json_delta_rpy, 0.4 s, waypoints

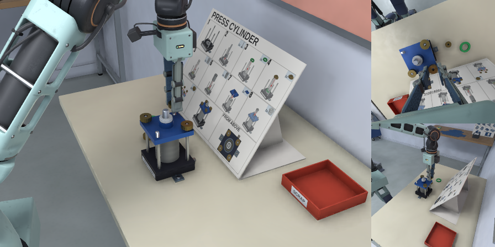R 421 345 954, 0 0 -100, -16 99 0, 26. Base. Camera 256 -566 1474, 17 83 -54, 98 -21 -1

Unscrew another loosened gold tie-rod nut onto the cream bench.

{"arm": {"position": {"x": -33.3, "y": 13.4, "z": 40.5}, "rotation": {"roll": 0.1, "pitch": -0.1, "yaw": -11.4}, "grip": 0.00}, "base": {"forward": -0.1, "left": 0.2, "turn_left": 0.0}}
